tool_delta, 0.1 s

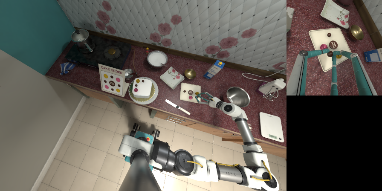R 498 887 340, -25 74 62, 88 -9 47, 10, tips 0 -26 199, 3 -1 199, -5 3 201. Base. Camera 959, -1 93 36, 100 1 0

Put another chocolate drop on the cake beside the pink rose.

R558440491504500496503t500505499i488496496m513493495 B500500500
